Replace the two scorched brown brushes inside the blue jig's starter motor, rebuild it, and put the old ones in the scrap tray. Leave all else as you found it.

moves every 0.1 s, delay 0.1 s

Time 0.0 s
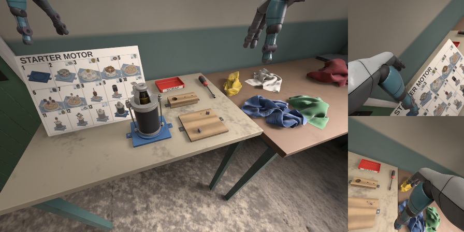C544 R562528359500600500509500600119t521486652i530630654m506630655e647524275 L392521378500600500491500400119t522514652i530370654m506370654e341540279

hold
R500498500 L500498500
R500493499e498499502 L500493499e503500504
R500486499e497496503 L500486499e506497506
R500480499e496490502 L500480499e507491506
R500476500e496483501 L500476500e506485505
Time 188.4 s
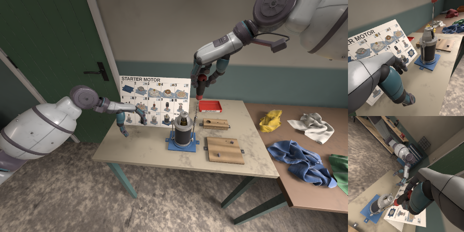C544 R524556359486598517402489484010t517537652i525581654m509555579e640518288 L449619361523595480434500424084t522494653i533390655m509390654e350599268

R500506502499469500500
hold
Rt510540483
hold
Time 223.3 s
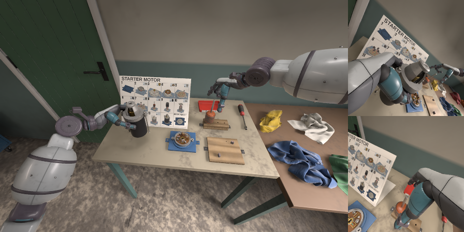C544 R551601392469595496485500599086t521486651i522630653m508555595e646525282 L452606363595529494496492400077t513489653i532394655m508390655e378638237

hold
hold
R495497499501496500500t500508502i499492502
R488496499502491499500t500511502i499489502
R478497497504483498500t500513501i500487501
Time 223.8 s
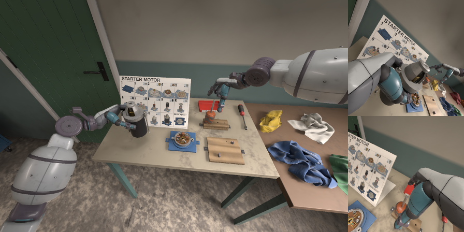C544 R550600392470595495481499598080t521489652i521625654m509554593e645525283 L452606363595529494496492400077t513489653i532394655m508390655e378638237

R470499494506476497500t500512500i500489500
R466505488508472497500t500511500i500490500e491509513
R465510482508470496500t500511500i500490500
R468517476508470496500t500511500i500489500
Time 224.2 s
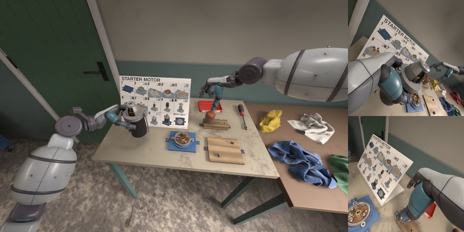C544 R540600390475597495454493589059t521503653i521612654m509554593e642527287 L452606363595530494496492400077t513489653i532394655m508390655e378638237

R471520473507471497500t500511500i500489500
R475525471506474498500t500511500i500489500
R477527470506475498500t500510500i501489500e495522506
R478528469506476497500t500509500i501489500
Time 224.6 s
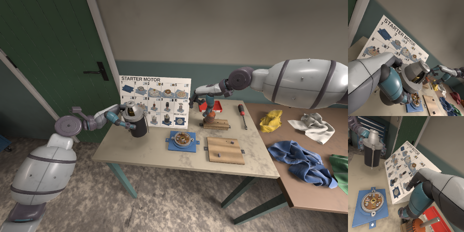C544 R528608380482598497423488562039t521517653i521598655m509554593e640536290 L452605362595530494496492400077t513489653i532394655m508390655e377637237

R478527469506477497500t500509500i501489500
R479527470505478498500t500509500i501490500
R481524473505480498500t500510500i500495500
R486518479503485498500t500502499i500497499
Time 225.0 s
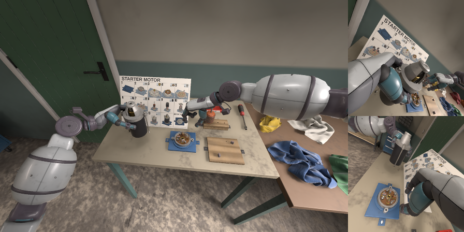C544 R519621368487599501406488533021t521528653i523585655m509554593e637545293 L452606363595529494496492400077t513489653i532394655m508390655e378638237

R491511485502490499500t502515496i503483495m500500497e495505505
R496504492501495500500t500501500i500499500m499500500e497502503
R499501497t500504500i500498500m499500500
Rt501517496i502487496m500500498
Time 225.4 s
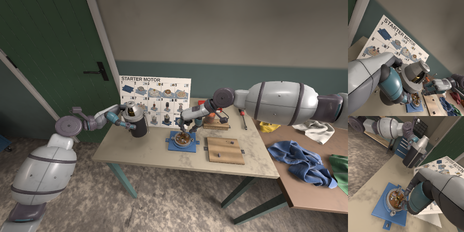C544 R515626362489599503402488517004t522539651i524573652m508554591e636548295 L452606363595529494496492400077t513489653i532394655m508390655e378638237

Rt499498501i499504501m501500501
hold
Rt499488503m500500502
hold
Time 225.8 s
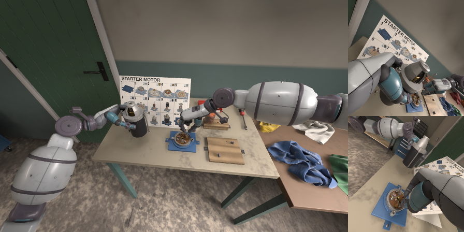C544 R515626362488599502402488517005t521540652i524577654m509554592e635548295 L452606363595529494496492400077t513489653i532394655m508390655e378638237

hold
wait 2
R501500499
hold
hold
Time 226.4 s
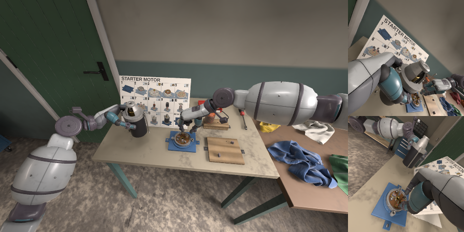C544 R515626362488599502402488517012t521535653i523581654m509554593e635548295 L452606363595529494496492400077t513489653i532394655m508390655e378638237

hold
R501502498
R501506496
R502512494500501499500
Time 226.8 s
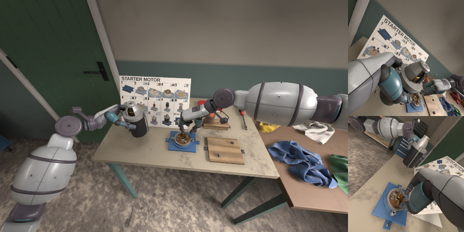C544 R515627362488599502402488517012t521535653i523581654m509554593e636549295 L452606363595529494496492400077t513489653i532394655m508390655e378638237

R502515493
R502515494
R501514496
R501512498e498504501
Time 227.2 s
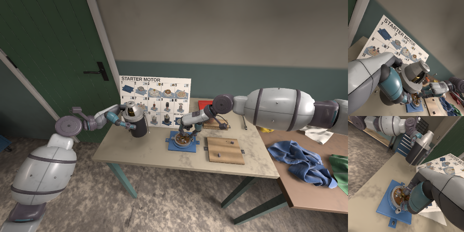C544 R516633360489599502402489518012t521535653i523581654m509554593e636551294 L452606363595529494496492400077t513489653i532394655m508390655e378638237

R500510498e498502502
R500506499
R500504498
R501501499
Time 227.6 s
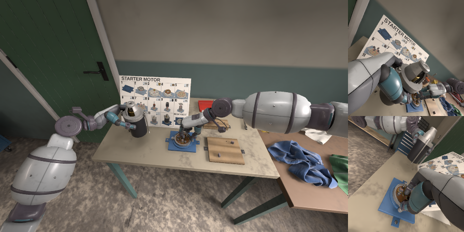C544 R516637360489599502402489518012t521535653i523581654m509554593e635552294 L452605362595529494496492400077t513489653i532394655m508390655e378637237

hold
hold
hold
hold
R498499500499500494500
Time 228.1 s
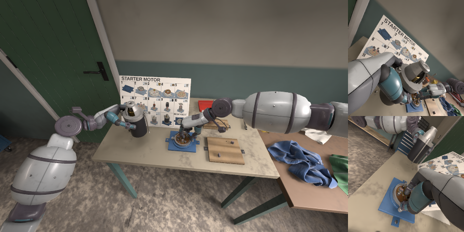C544 R516637360490599502402489518012t521535653i523581654m509554593e635552294 L452605362595529494496492400077t513489653i532394655m508390655e378637237

R496498500498500489500t500502500
R496497501498500491500t500505500i500496500
hold
Rt500505500
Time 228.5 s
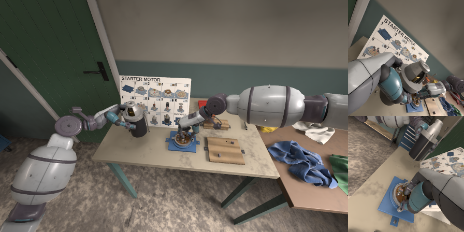C544 R515637360500600500402500518008t521538653i523579655m508554593e632548299 L452606362595529494496492400077t513489653i532394655m508390655e378637237

Rt500499500i500496500
Rt500499500
Ri500496500
Rt500501500i500499500
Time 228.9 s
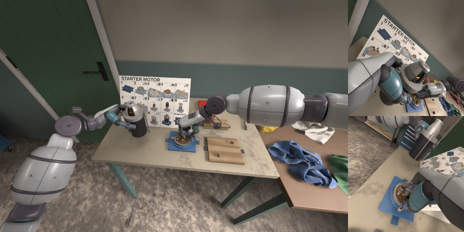C544 R515636360500600500402500518005t521538653i524575655m508554593e631548299 L452605362595529494496492400077t513489653i532394655m508390655e377637237

Rt501505499i501497499m500500499
Rt501509498i501494498m500499496
Rt501510498i501493498
Rt501508498m500500496
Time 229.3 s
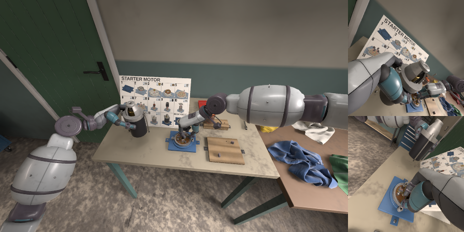C544 R515636360500600500402500518001t522541653i524573654m508554590e631547299 L452605362595529494496492400077t513489653i532394655m508390655e377637237

Ri501492498m500500496
Rt500508498m500500496
Ri501491497m500500496
Rm500500496
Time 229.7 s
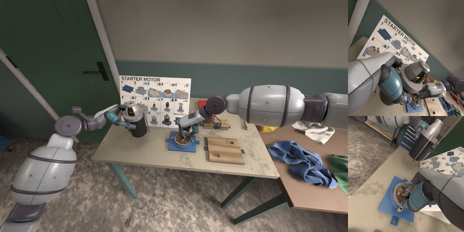C544 R515637360500600500402500518001t521542653i524573655m509554586e631548299 L452605362595529494496492400077t513489653i532394655m508390655e378637237

hold
Rt501508498m500500496
hold
hold
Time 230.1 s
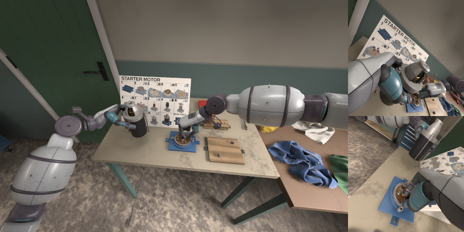C544 R515636360500600500402500518001t521542653i524573654m509554581e631548299 L452605362595529494496492400077t513489653i532394655m508390655e378637237

R500498499m500502498
R500495499
R500489499
R502482499e502488499
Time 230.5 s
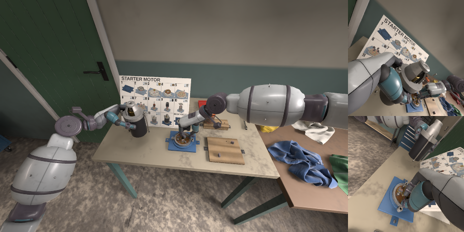C544 R515635360500600500402500518002t521542653i524573654m509556579e631547299 L452605362595529494496492400077t513489653i532394655m508390655e377637237

R505473499500501500500
R512467500500502500500
R524465501500504500500
R535466503500506500500e522483477
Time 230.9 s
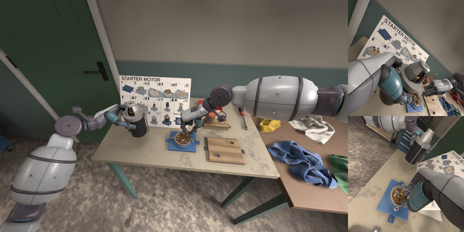C544 R519625360500600500402500520002t521542653i524573654m509556579e634542297 L452605362595529494496492400077t513489653i532394655m508390655e378637237

R545469504500507500500e526484471
R550473504500508500500e526488468
R552476504500509500500e526491466
R552475506500509500500e523491468
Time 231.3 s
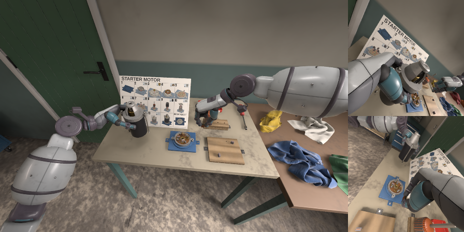C544 R537613363500600500405500530002t521542653i524573654m509556579e644537286 L452606363595529494496492400077t513489653i532394655m508390655e378638237

R552476507500509500500e520493470
R552477509500509499500e518494471
R551478515500510499500e514494476
R548484521499511500500e509496484
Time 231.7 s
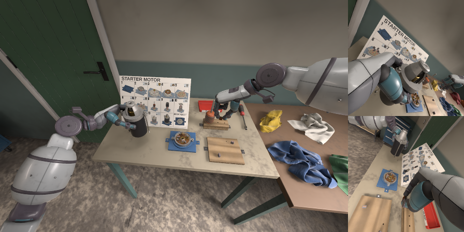C544 R560603367500600501410500544002t521542653i524573654m509556579e654533271 L452606363595529494496492400077t513489653i532394655m508390655e378638237

R543491530500512500500e502497496
R536496538500513499500e496498507
R526505545500513499500e489500519
R516512549500512499500e484502527
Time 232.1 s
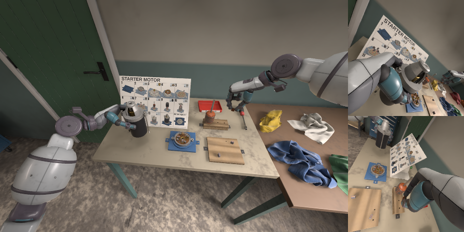C544 R574600380500600500418500557002t521542653i524573654m509556579e654532270 L452606363595530494496492400077t513489653i532394655m508390655e377637237

R506517551501511499500e479503533
R499522551501511499500e475507537
R494522551502510499500e472508538
R491524551502509499500e469509538
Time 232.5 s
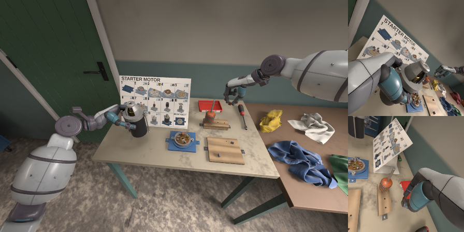C544 R577608401500600499428501570002t521542653i524573654m509556579e646534282 L452605363595530494496492400077t513489653i532394655m508390655e377638237

R489525550502508499500e466512539
R489525550502509499500e463513539
R489528547501509499500e462516535
R490530543502508499500e462519533
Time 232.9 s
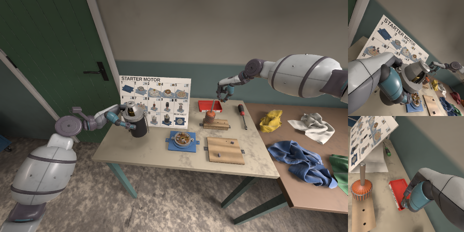C544 R573618421500600499437501578002t521542653i524573654m509556579e633539298 L452606362595530494496492400077t513489653i532394655m508390655e377638237

R492536533502506499500e467523525
R495538523502504499500e474524518
R497537511e482523511
R498533503e489520506
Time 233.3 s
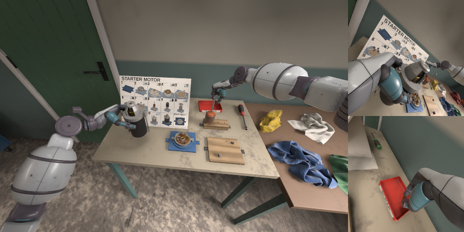C544 R571634434500600499443501582002t521542653i524573654m509556579e617550310 L452606362595530494496492400077t513489653i532394655m508390655e378637237

R498521500e495512502
R499512499
hold
R499499499
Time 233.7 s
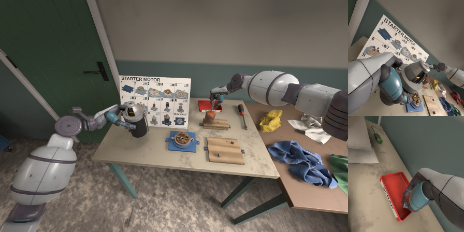C544 R571641435501600500444500583002t521542653i524573654m509556579e616554310 L452605362595530494496492400077t513489653i532394655m508390655e377637237

hold
Rt502508498i501492498
hold
hold
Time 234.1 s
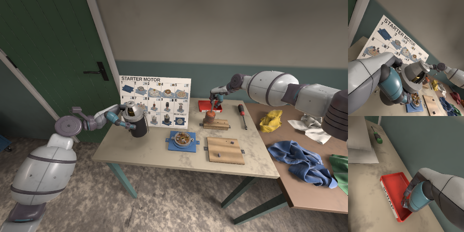C544 R570641435501600500444500583002t521542653i524573655m509556579e616554310 L452605362595529494496492400077t513489653i532394655m508390655e377637237

Rt501504499i501496499
Rt499500500i500500499
Rt500499500
Ri500501500
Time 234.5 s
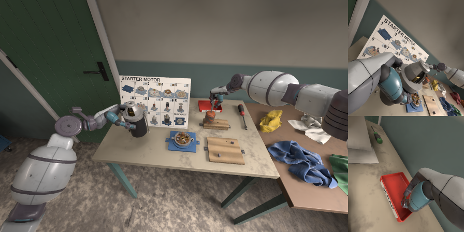C544 R570641435501600500444500583004t521541653i524574654m509556579e616554310 L452605362595529494496492400077t513489653i532394655m508390655e378637237

Rt500499500i500501500
Rt500499500i500501500
Rt500495500i499505500m500500501
Rt500494500i499507500m500500502
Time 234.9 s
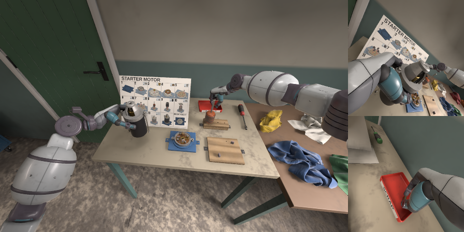C544 R570641435501600500444500583005t521540653i524575654m509556579e616554310 L452605362595529494496492400077t513489653i532394655m508390655e378637237

Rm500498508
Rm500499505
Rm500499509
hold
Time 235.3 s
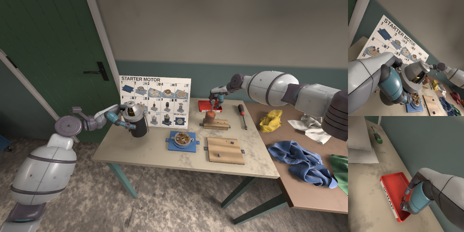C544 R570641435501600500444500583013t521534653i523582654m509554585e616554310 L452605362595529494496492400077t513489653i532394655m508390655e378637237

R501495499m500500507
R501489499m500500503
R500476498m500500502
R497464496500501500500e509477495
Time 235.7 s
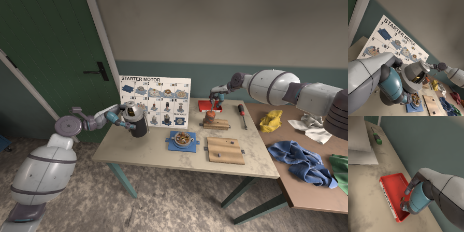C544 R570638435501600500444500583013t521534653i523582654m509554592e616553310 L452605362595529494496492400077t513489653i532394655m508390655e377637237

R494453491500503500500t501501500i500501500e513466494
R490449485500507500500t500505499i500497499m500500499e516458490
R484450479500512500500t500501500i500500501m500500501e517454487
R479452474500515500500t500501500i500499500m500500501e514448486
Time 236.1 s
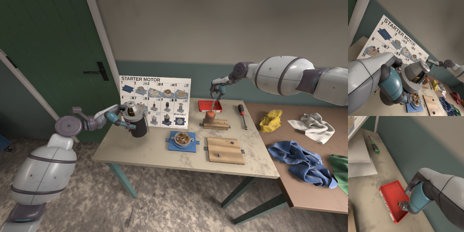C544 R567620431501600500449500586011t521536653i523581654m509554592e621541308 L452606363595529494496492400077t513489653i532394655m508390655e378638237

R475456469499517500500t500504499i500497499m500500498e509447487
R475456467499518501500t500498500i500499500m500501500e506449487
R473457466500519501500i500501501
R472461465500519500500
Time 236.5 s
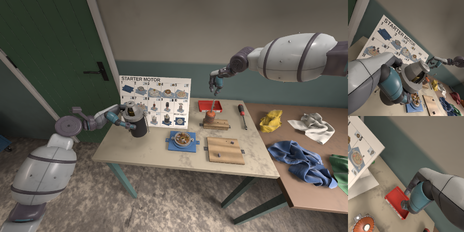C544 R557602419500600500471500596010t521537653i523580654m509554592e626519302 L452605362595529494496492400077t513489653i532394655m508390655e378637237

R471467465499520500500m500500501
R470475464499520500500e492472497
R469486462499517500500e491477499
R467496460499513500500e487483504
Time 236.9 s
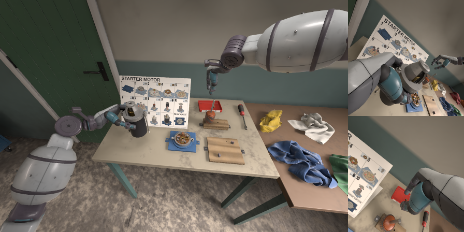C544 R544590402500600500501500600013t521535653i523581655m509555593e624503298 L452606363595529494496492400077t513489653i532394655m508390655e378638237

R467510459499510500500e488493507
R467519460499507500500e487499510
R468529461499504500500e487507513
R470537463499503500500e485512516
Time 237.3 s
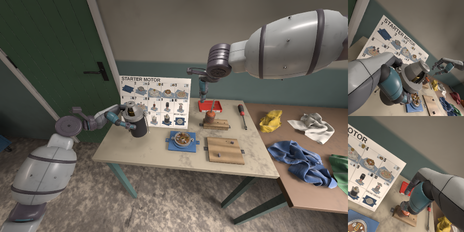C544 R530598386500600499512501599013t521535653i523581655m509555593e620502302 L452606363595529494496492400077t513489653i532394655m508390655e378638237

R472539465500503500500e484514517
R473540466500503500500
R475540467500503500500
R477538471500503500500e482520518
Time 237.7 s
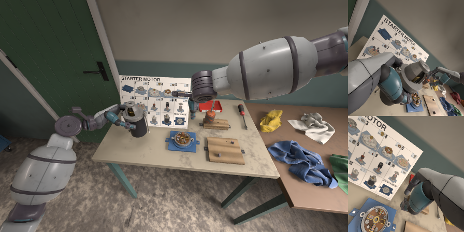C544 R521612374500600499515501599013t521535653i523581655m509555593e615507307 L452605362595530494496492400077t513489653i532394655m508390655e377637237

R482533477
R488525485499501500500
R495518490
R499509496
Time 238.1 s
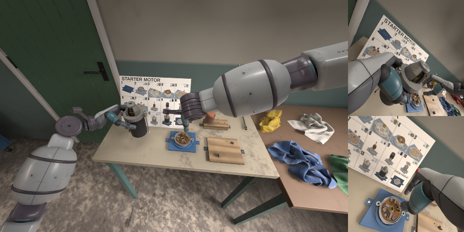C544 R514625366500600498518502598013t521535653i523581655m509555593e609516313 L452606363595529494496492400077t513489653i532394655m508390655e378638237

R500503498
hold
hold
hold
hold
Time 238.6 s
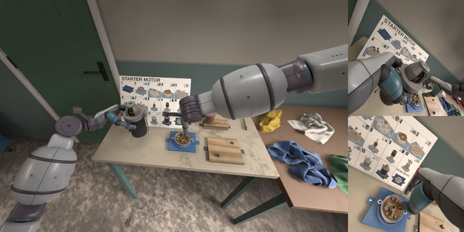C544 R514627366500600498518502598013t521535653i523581655m509555593e608518314 L452606363595529494496492400077t513489653i532394655m508390655e378638237

hold
R499502499
R496506499501500500500
R492511499e490507507
R491514499e488508508
